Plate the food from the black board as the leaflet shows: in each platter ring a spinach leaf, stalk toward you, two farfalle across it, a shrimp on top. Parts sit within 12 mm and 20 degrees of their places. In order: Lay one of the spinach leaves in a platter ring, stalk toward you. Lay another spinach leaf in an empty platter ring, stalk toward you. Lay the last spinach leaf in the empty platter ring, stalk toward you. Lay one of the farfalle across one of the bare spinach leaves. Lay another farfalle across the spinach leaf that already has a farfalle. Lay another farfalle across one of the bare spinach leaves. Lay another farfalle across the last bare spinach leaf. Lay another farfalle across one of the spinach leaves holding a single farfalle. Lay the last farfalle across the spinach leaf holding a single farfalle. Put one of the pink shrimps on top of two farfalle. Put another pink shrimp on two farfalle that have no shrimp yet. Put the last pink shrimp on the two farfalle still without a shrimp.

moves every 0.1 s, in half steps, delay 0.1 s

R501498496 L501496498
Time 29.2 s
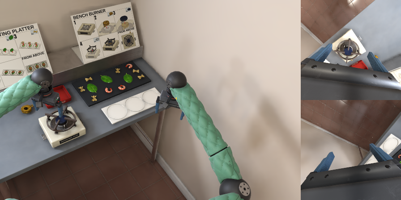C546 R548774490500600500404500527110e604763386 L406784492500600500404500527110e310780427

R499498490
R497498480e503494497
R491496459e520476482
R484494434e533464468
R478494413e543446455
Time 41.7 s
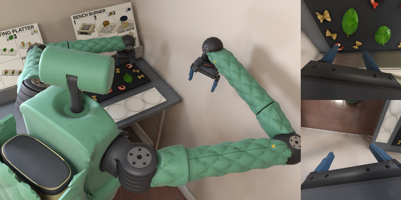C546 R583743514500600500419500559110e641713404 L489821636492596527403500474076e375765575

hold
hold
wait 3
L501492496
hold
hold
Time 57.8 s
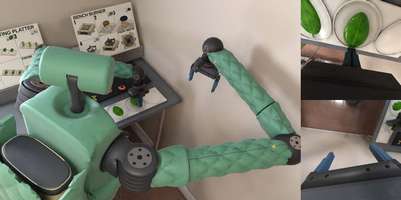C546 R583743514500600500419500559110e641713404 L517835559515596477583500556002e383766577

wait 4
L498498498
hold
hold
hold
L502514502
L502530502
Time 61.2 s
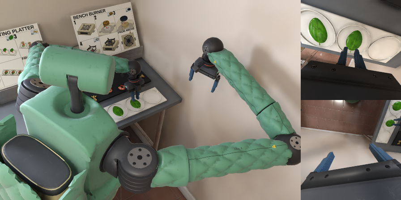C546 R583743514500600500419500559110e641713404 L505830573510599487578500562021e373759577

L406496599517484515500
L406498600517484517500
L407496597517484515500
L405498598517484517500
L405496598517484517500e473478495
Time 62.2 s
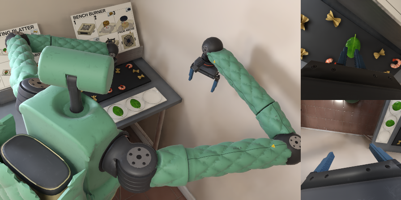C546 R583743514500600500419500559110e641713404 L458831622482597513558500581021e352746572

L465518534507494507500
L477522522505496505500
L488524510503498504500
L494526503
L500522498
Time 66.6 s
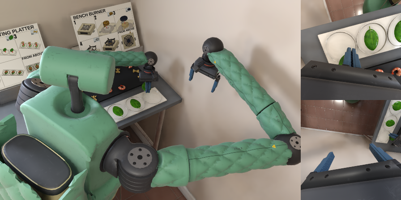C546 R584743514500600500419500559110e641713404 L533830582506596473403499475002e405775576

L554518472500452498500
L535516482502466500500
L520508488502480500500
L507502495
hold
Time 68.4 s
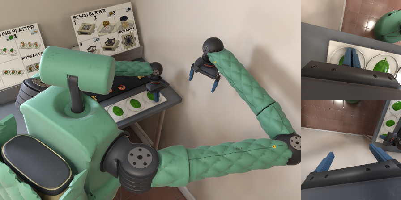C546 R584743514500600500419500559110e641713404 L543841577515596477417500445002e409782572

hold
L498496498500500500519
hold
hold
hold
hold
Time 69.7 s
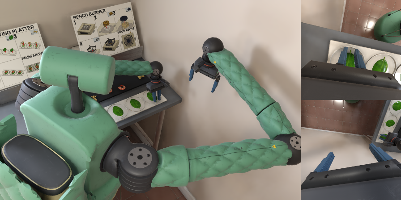C546 R584743514500600500419500559110e641713404 L543837577514596477416500446021e409780573

L456454540502536500500
L432466563504560501500e487456520
L413480584507578503500
L404490594507586503500
L403496594506588501500
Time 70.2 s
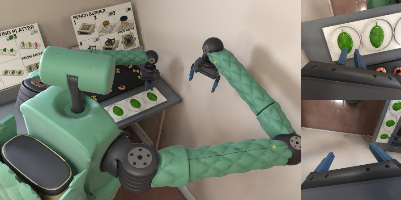C546 R584743514500600500419500559110e641713404 L525830594500597477400500498021e401770578

L405496596508588499500e474462513
L405498596508588497500e471464511
L406496599508590497500e471464509
L407498595506588497500e473470507
L411496595506586497500e472472505
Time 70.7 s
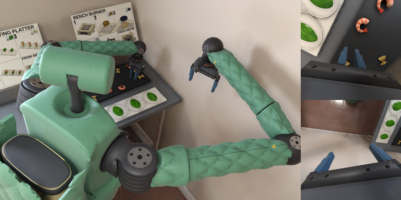C546 R583743514500600500419500559110e641713404 L500830620489599488430500571021e388759580

L418498587505580495500
L428498577503572495500
L441500561503560495500
L454502549503548495500
L466502536502534498500
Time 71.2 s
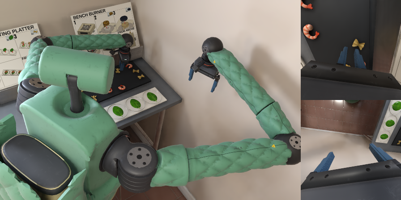C546 R583743514500600500419500559110e641713404 L482831640489599498483500599021e378754579

L479500522500522500500
L490498510500512500500
L496496501
hold
L499496496
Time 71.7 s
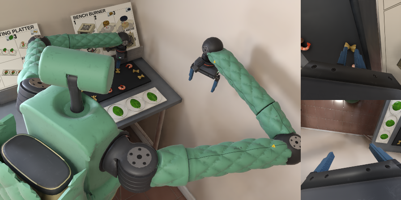C546 R583743514500600500419500559110e641713404 L479831643489599499494500600021e376754579

hold
hold
hold
L503494495
L505494495
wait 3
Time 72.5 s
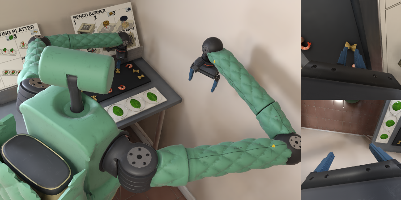C546 R583743514500600500419500559110e641713404 L479831643489599499493500600021e377754579

L499506496502502500533
L499514496
L499522496500504500500
L499524496e525512502
L497526496500504500500e523510502
L498522498
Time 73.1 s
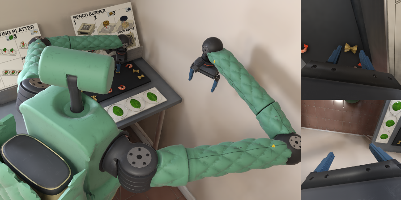C546 R583743514500600500419500559110e641713404 L479837642489599500496500600054e377755579

L500514498
L501506496
hold
hold
hold
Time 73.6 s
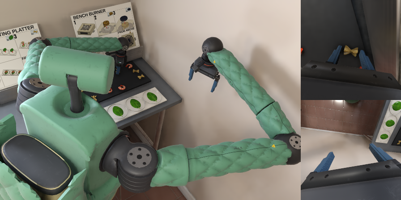C546 R583743514500600500419500559110e641713404 L479840642489599500497500600054e378756579

L500496498500500500482
hold
hold
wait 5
L499482496
L501468494
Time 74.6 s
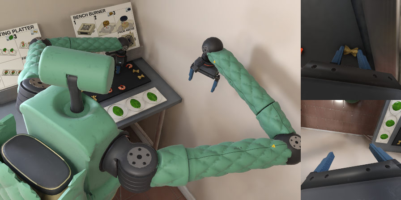C546 R583743514500600500419500559110e641713404 L479840642489599500497500600041e377756579

L513456483500506500500
L531452468500516500500
L559460441500530500500
L583472417500542500500e553500511
L595488402500548500500
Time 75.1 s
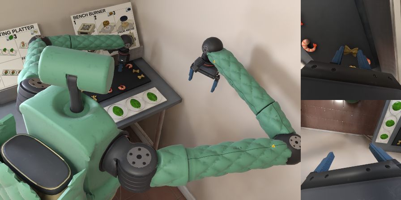C546 R583743514500600500419500559110e641713404 L488831634490599501513500599041e381754580

L600494399500550500500
L600498398500550500500
L600496398500550500500e584514506
L600496396500550500500e590512505
L596496400500550500500e592512502
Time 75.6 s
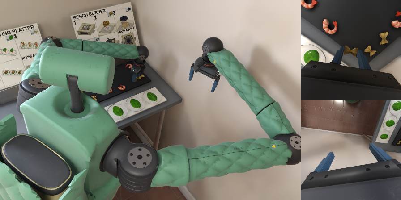C546 R583743514500600500419500559110e641713404 L514830608491599506555500583041e397756582

L584502410500544500500e585514500
L574506422500538498500
L559510439498530500500
L544512452498524500500
L531508466500516498500
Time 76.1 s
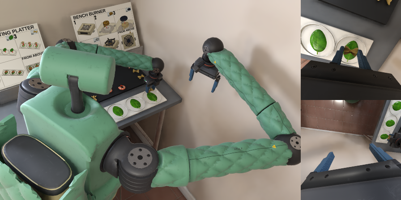C546 R584743514500600500419500559110e641713404 L535832588493599508581501559041e413759582

L517504479502510498500
L505500491
L499498496500502500500
hold
hold
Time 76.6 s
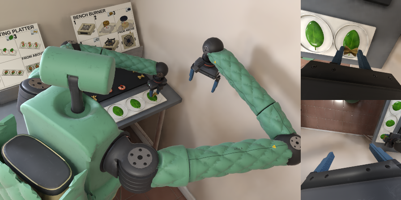C546 R584743514500600500419500559110e641713404 L538833584494599509585500553041e416760581

L498498500
hold
L496498503
L494498503
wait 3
L498514498
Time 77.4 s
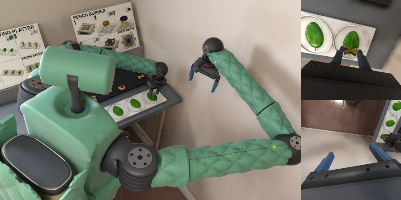C546 R584743514500600500419500559110e641713404 L538833585494599509585500553041e415760581

L498530498500498500500
L498530498
L498518498
hold
hold
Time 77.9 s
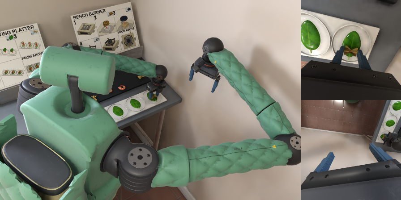C546 R584743514500600500419500559110e641713404 L538839585494599509584500554041e416763580

hold
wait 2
L498498500500500500514
hold
L498496498
hold
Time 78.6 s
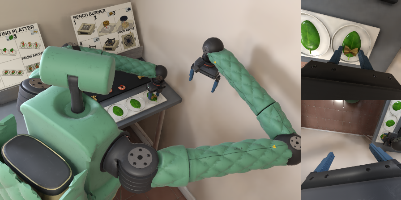C546 R584743514500600500419500559110e641713404 L538839585494599509584500554055e416763580

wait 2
L498494500
L498486500
L496474503
L491464516
L484458535498500498500e493478507
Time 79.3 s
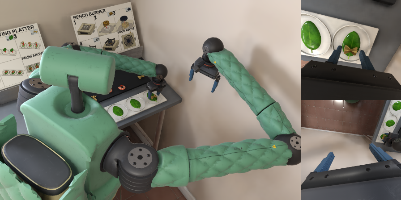C546 R584743514500600500419500559110e641713404 L538836585494599509584500554055e415761581

L469464570495498497500
L458476601493496495500
L449488618493496495500
L451496616493496497500
L454500609495496497500e492494501
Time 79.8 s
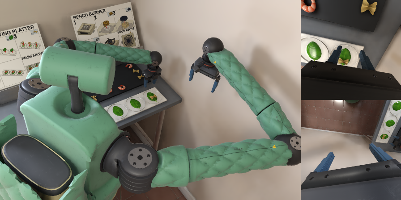C546 R584743514500600500419500559110e641713404 L528830608497600504583500556055e405756583

L461506592495498497500
L468510574497498496500
L475518557
L482522540500498498500
L490524522
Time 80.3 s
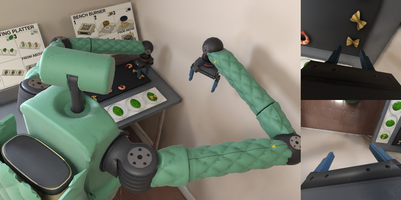C546 R583743514500600500419500559110e641713404 L520834629499600500582500558055e403756582

L495526509
L498524500
L500518498
L500510498
hold
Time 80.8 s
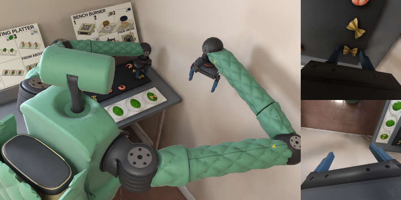C546 R583743514500600500419500559110e641713404 L519840632500600500581500558055e404759582

hold
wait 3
L499496496
hold
L499494496
hold
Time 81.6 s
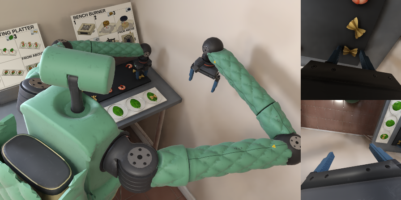C546 R583743514500600500419500559110e641713404 L519841631500600500581500558055e404759582

L500496498
L500498498500500500482
hold
hold
hold
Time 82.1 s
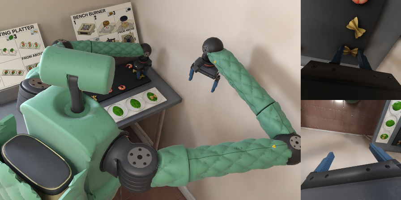C546 R583743514500600500419500559110e641713404 L519840631500600500581500558041e404759582

hold
L498496498500500500495
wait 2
L500496498
L500494498
L500482498
L499470496
L503458483e513486504
L510452464e513486504
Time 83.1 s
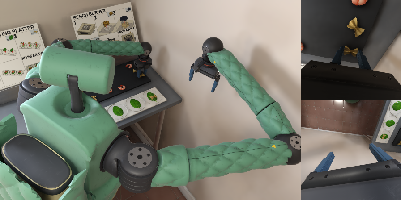C546 R583743514500600500419500559110e641713404 L519835630500600500581500558041e403757582

L520460438500502500500e514494502
L529472412e518504499
L535486397500504500500e526512498
L535494397e530516497
L532504403498502500500e532520495
